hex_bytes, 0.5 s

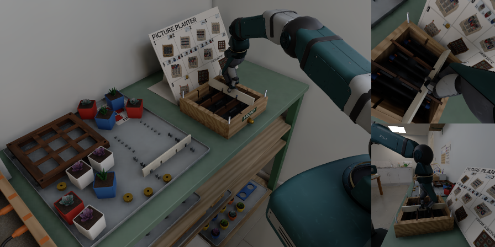R 194 647 964, 36 82 -45, -49 58 66, 0, tips 40 60 110, 20 43 118, 5 34 78. Base. Camera 730, -1 65 76, 100 1 0

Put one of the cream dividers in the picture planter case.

82987B8D1800800800FFF800800800800800800800800800800800800
